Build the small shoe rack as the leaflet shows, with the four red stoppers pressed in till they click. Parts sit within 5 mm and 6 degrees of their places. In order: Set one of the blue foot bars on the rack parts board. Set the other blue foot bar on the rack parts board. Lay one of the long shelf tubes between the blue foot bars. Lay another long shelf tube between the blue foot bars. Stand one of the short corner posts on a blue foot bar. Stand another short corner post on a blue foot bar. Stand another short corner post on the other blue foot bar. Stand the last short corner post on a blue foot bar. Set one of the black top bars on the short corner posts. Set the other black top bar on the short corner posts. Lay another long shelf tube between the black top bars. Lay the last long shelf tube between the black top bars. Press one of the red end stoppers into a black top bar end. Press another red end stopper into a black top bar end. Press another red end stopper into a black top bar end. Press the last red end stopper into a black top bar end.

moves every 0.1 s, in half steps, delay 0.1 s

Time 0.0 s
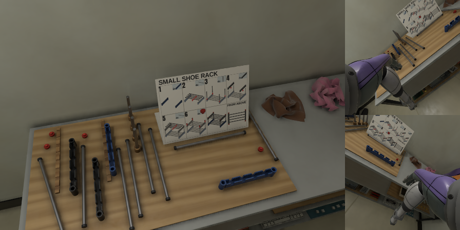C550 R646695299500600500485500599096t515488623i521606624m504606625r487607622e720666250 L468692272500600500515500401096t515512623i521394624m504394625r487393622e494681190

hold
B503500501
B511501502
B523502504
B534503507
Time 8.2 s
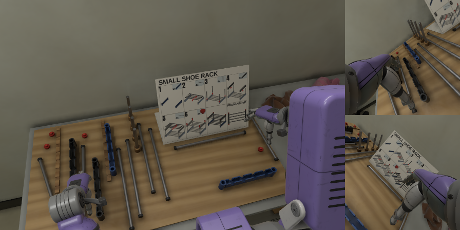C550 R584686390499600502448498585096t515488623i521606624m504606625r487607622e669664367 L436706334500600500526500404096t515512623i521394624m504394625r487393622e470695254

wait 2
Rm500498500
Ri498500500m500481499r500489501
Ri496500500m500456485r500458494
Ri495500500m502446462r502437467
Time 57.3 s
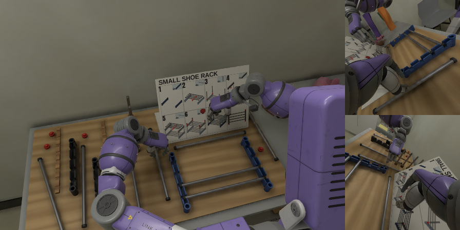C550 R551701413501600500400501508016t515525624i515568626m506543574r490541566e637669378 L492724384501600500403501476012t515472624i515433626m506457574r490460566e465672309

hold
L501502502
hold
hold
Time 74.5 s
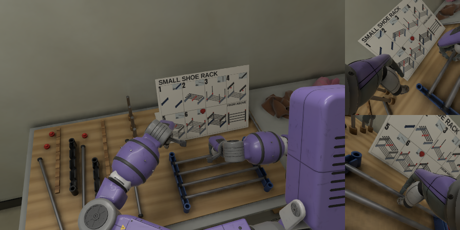C550 R549732390501600500480500598005t515533624i517561625m506545562r490538558e629688373 L501708390500600500483500401016t515475624i515432625m507457574r490460566e460665300

Ri499503500m500499507r500501505
Rm500500504r500501505
Rm500500502r500501504 L498498501
R500492500i499500500m500500502 L490490503501498497500
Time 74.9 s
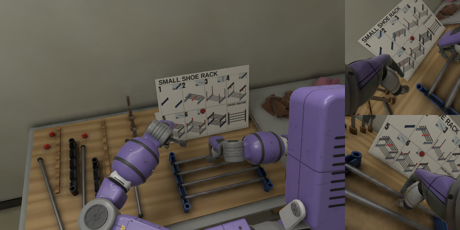C550 R549733390501600500480500598011t515529624i516565625m507544569r490539563e629688373 L501708390500600500483500401016t515475624i515432625m507457574r490460566e460665300

R504484503 L479480507503496494500
R516470512500494500500m500500502 L459460516504492486500
R533458523500486500500m500500502e547466511 L440444524504488479500
R559452540498476501500m500500502e582456507 L422436532506484474500
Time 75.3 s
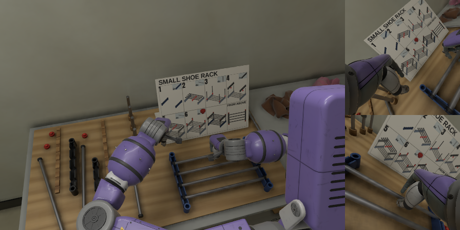C550 R550729391501600500479500598011t515529624i515565626m507544571r490540566e631686373 L497704391505600501486502401016t515475624i515432625m507457574r490460566e460664299

R582454553498468501500m500500502e609454494 L408442537505484472500
R594454562500462500500m500500502e620454481 L400458542504482470500
R598456565500460500500e614454471 L394478545503482469500
R595460564498462501500e602458466 L387496547503482469500
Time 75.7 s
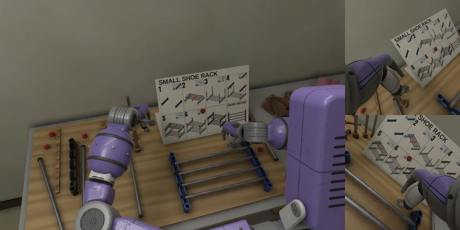C550 R566719401501600500458500591011t515528624i515565626m507543573r490540566e651677373 L479692399525597506499507400016t515475624i515432625m507457574r490460566e460662299

R584464556498468501500 L393510546503484469500
R563472543500476500500 L411534538501484470500
R537482525500484500500 L437560526500484470500
R517494511500492500500 L461590512498484471500
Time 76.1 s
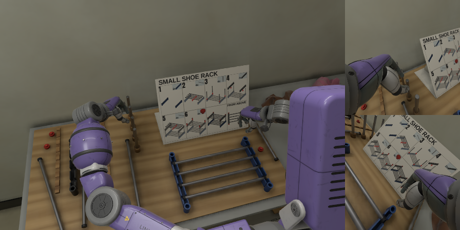C550 R583712413500600500438500578011t515528624i515565626m507543574r490540566e668670367 L459693408547588512512507401016t515475624i515432625m507457574r490460566e464664311

L482608505498484471500
L497604504498486476500
R500500500 L506586503499490482500
L511556503499496489500
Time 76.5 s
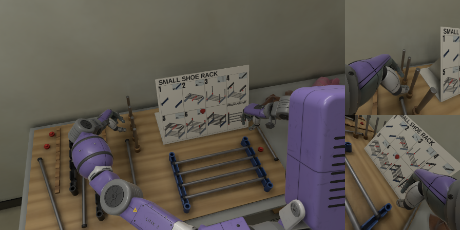C550 R585711414500600500435500576011t515529624i515565626m507543574r490540566e670669366 L454713411562576517524502403016t515475624i515432625m507457574r490460566e471673319

L508534502
L505512502
L502504499500498500500
L500500500
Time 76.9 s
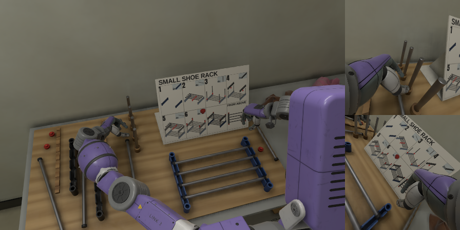C550 R585711414500600500435500576011t515529624i515565626m507543574r490540566e670669366 L456721411566573517526500403016t515475624i515432625m507457574r490460566e474677322

hold
hold
L505506502
L511512503
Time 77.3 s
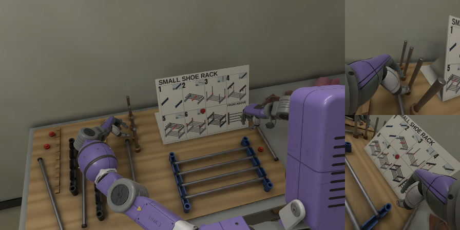C550 R585711414500600500435500576011t515529624i515565626m507543574r490540566e670669366 L456721411566573518526500404016t515475624i515432625m507457574r490460566e473677321

L519520505498502501500
L524524507
L524526507
L521522504
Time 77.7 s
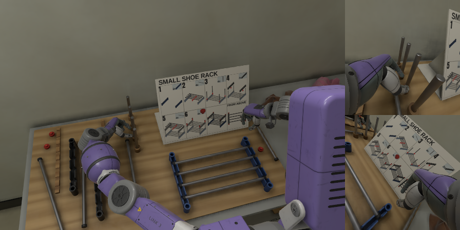C550 R585711414500600500435500576011t515529624i515565626m507543574r490540566e670669366 L460725412566573517525500403016t515475624i515432625m507457574r490460566e474680320

L514514504
L510512501
hold
hold
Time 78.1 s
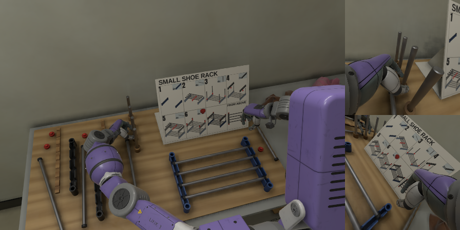C550 R585711414500600500435500576011t515529624i515565626m507543574r490540566e670669366 L463728413566573517526500403016t515475624i515432625m507457574r490460566e474682319

hold
Lt500494500i500504500
hold
Lt500495500i500504500
Lt500496500i500504500
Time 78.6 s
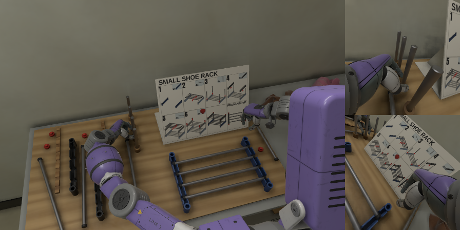C550 R585711414500600500435500576011t515529624i515565626m507543574r490540566e670669366 L463729413566573517526500403010t515471624i515434625m507457574r490460566e474682319

Lt500496500i500504500
Lt499496500i500505500
Lt499495500i500505500
Lt500495500i501505500
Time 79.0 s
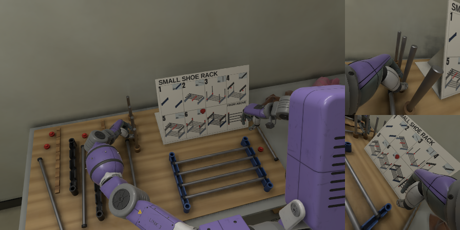C550 R585711414500600500435500576011t515528624i515565626m507543574r490540566e670669366 L463729413566573517526500403003t515466625i515439625m507457574r490460566e474682319

Lt501497499i501503499
Lt501495498i501506498m500500497r500499498
L500498500r500500497
L500494500t501492498i501507498m500500497r500500497e495490498
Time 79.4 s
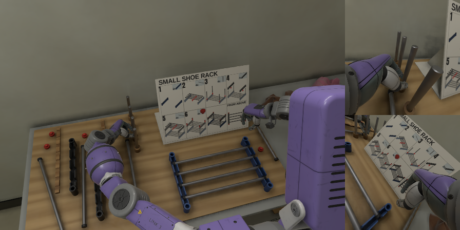C550 R585711414500600500435500576011t515529624i515565626m507543574r490540566e670669366 L463729413566573517526500403001t515465625i516441626m507457573r490460565e474682319

L500486500t500492498m500500497r500500497
L500476500
L500466500m500500497r500499497
L500454500
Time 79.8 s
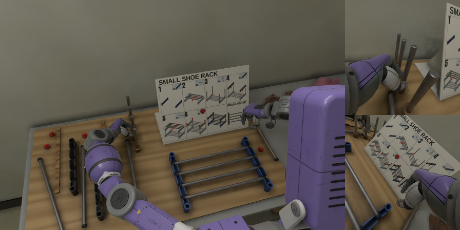C550 R585711414500600500435500576011t515529624i515565626m507543574r490540566e670669366 L463726413566573517525500403001t515464624i516441626m507456569r490459562e473680318

L500438500500502500500
L500418500500506500500
L504406500501510502500
L512400498499512503500
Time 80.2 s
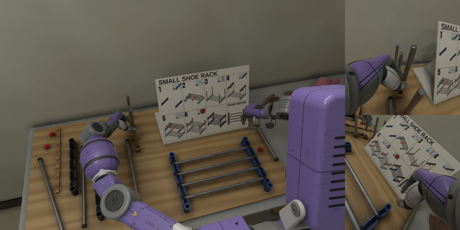C550 R585711414500600500435500576011t515529624i515565626m507543574r490540566e670669366 L463713413566574516524500403001t515464624i516441626m507456567r490459559e470675316

L530414488499514503500
L558438477501516502500e476478465
L582464466501516502500
L600486458499516503500t502493498m500499499
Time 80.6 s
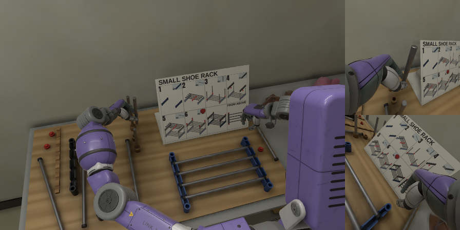C550 R585711414500600500435500576011t515529624i515565626m507543574r490540566e670669366 L470695410565575510514500401001t515464624i516441626m507456567r490459559e466668313

L613498456499518503500
L618502453500518500500
L614504455500516500500
L614508455500518500500e493500479
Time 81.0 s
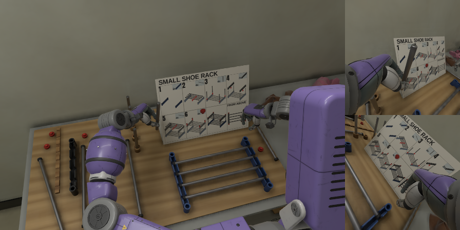C550 R585711414500600500435500576011t515529624i515565626m507543574r490540566e670669366 L493694401564577502502501400001t516464625i516441626m507455566r490459559e462669302

L618512453500518500500e496500489
L616516454499518498500e499502498
L613520456497516499500e503508505
L611520457499516498500e507512512
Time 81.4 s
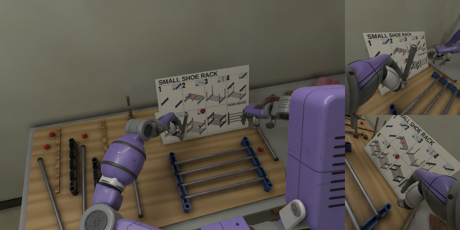C550 R585711414500600500435500576011t515529624i515565626m507543574r490540566e670669366 L514695392563577495491501400001t516464625i516441626m507455566r490459559e460669299

L613520456499518498500
L614520455499518498500
L616520454499518498500
L616520454499516498500
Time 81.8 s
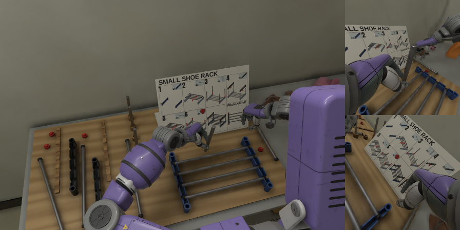C550 R585711414500600500435500576011t515529624i515565626m507543574r490540566e670669366 L541700381562577485478500403001t516464625i516441626m507455566r490459559e462672303

L614522455499516498500
L613520456501516497500e533522551
L614520455500516496500e540524556
L612520454498516497500
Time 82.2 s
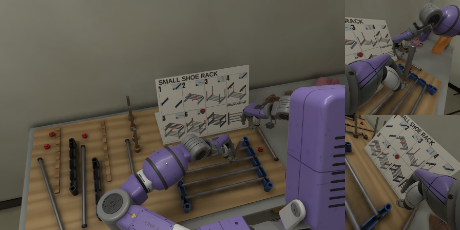C550 R585711414500600500435500576011t515528624i515565626m507543574r490540566e670669366 L566705371561576478466500406001t516464625i516441626m507455566r490459559e468678313

L612522454498516497500
L609522458500516496500
L596524463500514496500
L577530469499510498500
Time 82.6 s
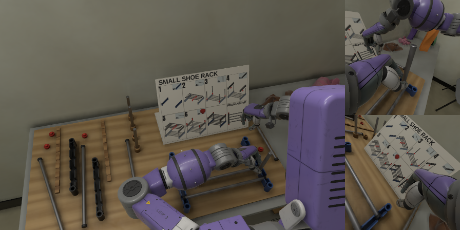C550 R585711414500600500435500576011t515529624i515565626m507543574r490540566e670669366 L589709361560574470455500411001t516464625i516441626m507455566r490459559e480685325

L550528479499506498500
L524522489
L507514496
hold
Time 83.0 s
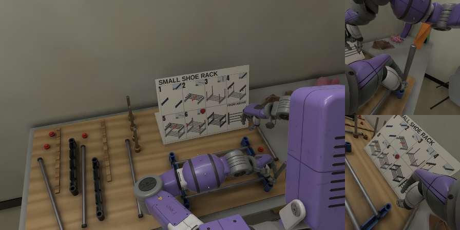C550 R585711414500600500435500576011t515529624i515565626m507543574r490540566e670669366 L601715356559573466450500413001t516464625i516441626m507455566r490459559e489692329

L500502500
hold
hold
Lr500501500
hold
hold
Lr500501500
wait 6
L500502500
L500502500503502501500
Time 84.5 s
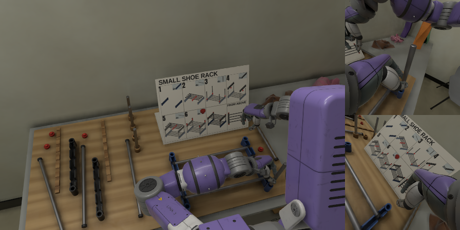C550 R585711414500600500435500576011t515529624i515565626m507543574r490540566e670669366 L601716356559573466450500413001t516464625i516441626m507455566r490460559e489693329

L500504500
L500506500503500501500
L502508499
L502508499
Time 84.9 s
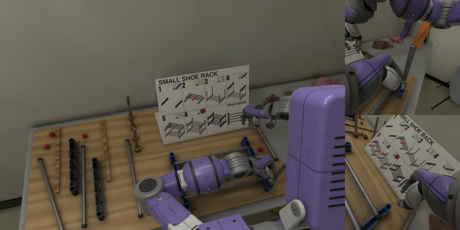C550 R585711414500600500435500576011t515528624i515565626m507543574r490540566e670669366 L601717356559574467450501413001t516464625i516441626m507455566r490460559e489693328

L500506500
L500506500
L500506500
L500508500
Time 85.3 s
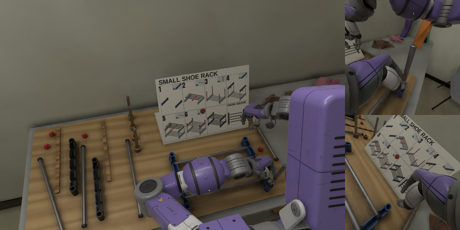C550 R585711414500600500435500576011t515528624i515565626m507543574r490540566e670669366 L601718356559574467450501413001t516464625i516441626m507455566r490460559e489694328

L500510500
L500510500e498498501
L500510500
L500510500
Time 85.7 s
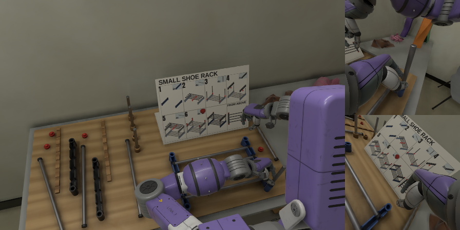C550 R585711414500600500435500576011t515529624i515565626m507543574r490540566e670669366 L601720356559574467450501413001t516464625i516441626m507455566r490460559e489694328

L500512500
L500510500
L500510500
L500510500
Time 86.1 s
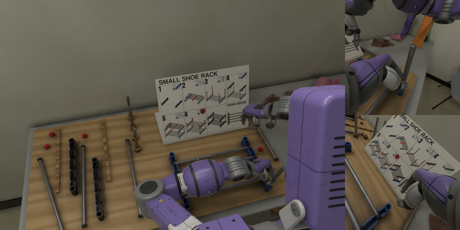C550 R585711414500600500435500576011t515529624i515565626m507543574r490540566e670669366 L601722356559574467450501413001t516464625i516441626m507455566r490460559e489695327

L498508501
L500500500
hold
hold
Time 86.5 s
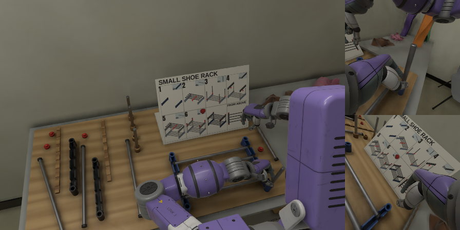C550 R585711414500600500435500576011t515529624i515565626m507543574r490540566e670669366 L601723356559574467450501413001t516464624i516441626m507455566r490460559e489696327

L500500500
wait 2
Lt501494498i501506498r500501500
Lt500498499i500502499
Lt500501500i500499500r500499500
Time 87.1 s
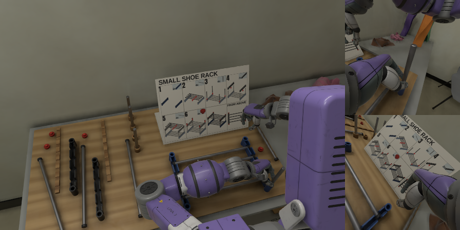C550 R585711414500600500435500576011t515529624i515565626m507543574r490540566e670669366 L601723356559574467450501413001t516464624i516441626m507455566r490461560e489696327

Lt500501500i500499500r500499500
Lt500502500i500498500
Lt500502500i500498500
Lt500505500i499495500m500500501r500500501
Lt499508500i499493500m500500502r500500503
Lr500500505
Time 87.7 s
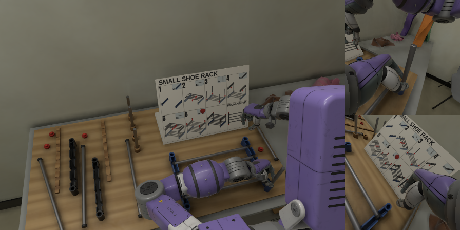C550 R585711414500600500435500576011t515528624i515565626m507543574r490540566e670669366 L601723356559574467450501413007t516468624i516437626m507455567r490460560e489696327

Lm499500502
Lm499500502r500500503
Lm500500502
Lm500500502
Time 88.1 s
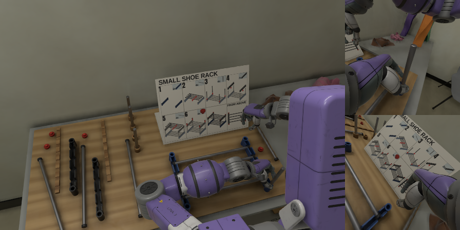C550 R585711414500600500435500576011t515529624i515565626m507543574r490540566e670669366 L601723356559574467450501413016t515475624i515431626m506456569r490460565e489696327

R506496503 L495494503m500500502
R515494510 L490488506m500500502
R530486520 L476478511501498502500m500500502
R543482529 L464468518m500500502
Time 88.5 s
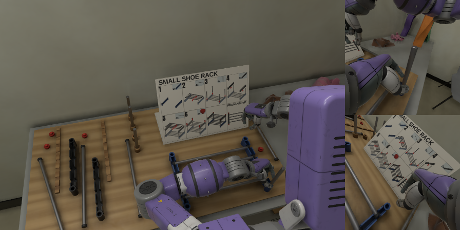C550 R587710415500600500435500576011t515529624i515565626m507543574r490540566e671669365 L600722357559574467450501413016t515475624i515431626m506456572r490460565e489695327

R551478534 L442462528499494503500
R550478532 L421460535500488504500
R537482525 L405464539501484506500m500501501
R523490517 L393464543501480506500
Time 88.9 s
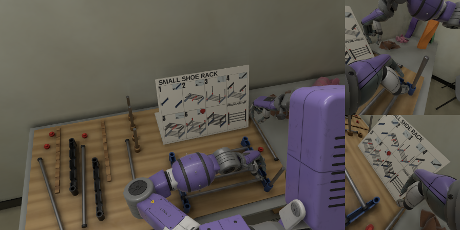C550 R597706421500600500435500576011t515528624i515565626m507543574r490540566e675666363 L589714362559575471455501411016t515475624i515431626m506456573r490460565e480687324

R512496509 L388466546501478506500e446450452
L387466547501478506500e453450453
L389466548501478506500e460458453
L390466545501478506500e468464454
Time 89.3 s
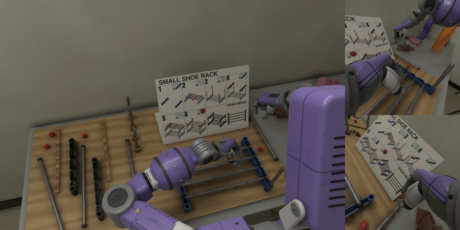C550 R600705424500600500435500576011t515528624i515565626m507543574r490540566e676666362 L566707372559578481469500405016t515475624i515431626m506457574r490460565e469677314

L387466547500478504500e471466456
L388468546500478504500
L387466547502478503500
L388466546502478503500
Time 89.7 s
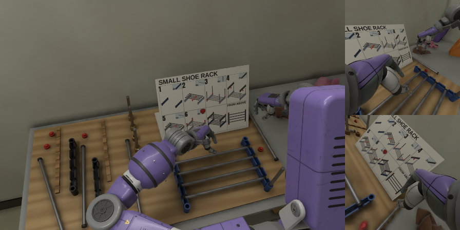C550 R600705424500600500435500576011t515529624i515565626m507543574r490540566e676666362 L542700382559580490485499401016t515475624i515431626m506457574r490460565e462670304

L390466545501478502500
L391466547501476502500
L387468547501476502500
L387468547503476501500e497480499
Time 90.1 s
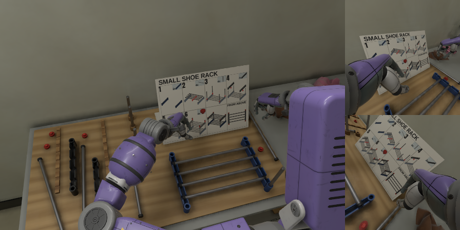C550 R600705424500600500435500576011t515529624i515565626m507543574r490540566e676666362 L519693392558581501501500400016t515475624i515431626m506457574r490460565e460667299

L388472546502478499500
L391478547502478499500
L387486547502476499500
L385492548502476499500
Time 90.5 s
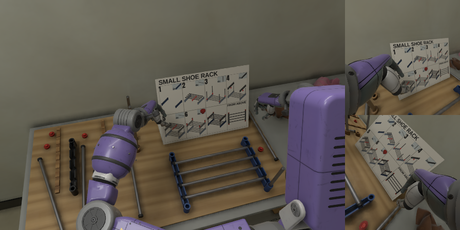C550 R600705424500600500435500576011t515529624i515565626m507543574r490540566e676666362 L495687402558581511517501401016t515475624i515431626m506457574r490460565e460664300

L387498547503478498500
L387500549503478498500
L391508547503476496500
L399516545503476496500
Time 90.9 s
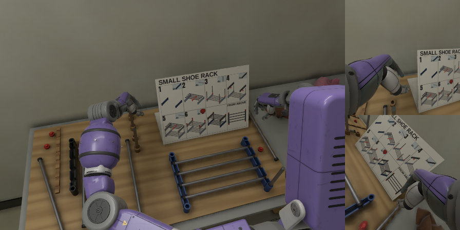C550 R600705424500600500435500576011t515529624i515565626m507543574r490540566e676666362 L470686413557579522533502406016t515475624i515431626m506457574r490460565e463664307

L423542534503476496500
L446570523503476496500e511520517
L472600511502478495500
L491614505502478495500
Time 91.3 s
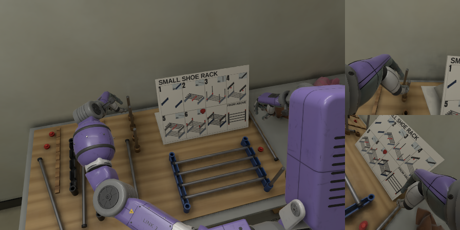C550 R600705424500600500435500576011t515529624i515565626m507543574r490540566e676666362 L453694420556576532548502412016t515475624i515431626m506457574r490460565e467666315

L505612504502480495500
L507592505503486496500
L510566506503492496500
L508536507502496499500
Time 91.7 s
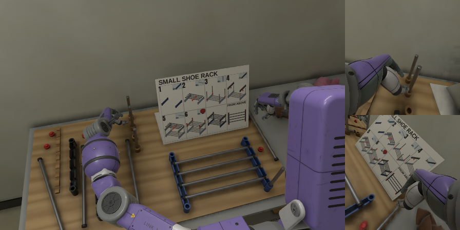C550 R600705424500600500435500576011t515529624i515565626m507543574r490540566e676666362 L452716421554574540559500419016t515475624i515431626m506457574r490460565e468676313

L505516504500498500500
hold
hold
L505506504
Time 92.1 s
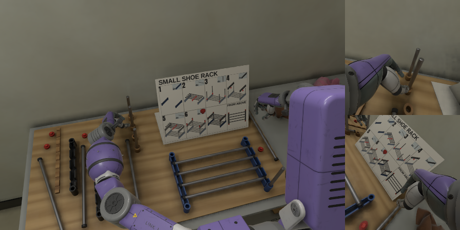C550 R600705424500600500435500576011t515528624i515565626m507543574r490540566e676666362 L454721422554573542561500421016t515475624i515431626m506457574r490460565e469679314

L511512508
L516522512
L519528514
L520528516
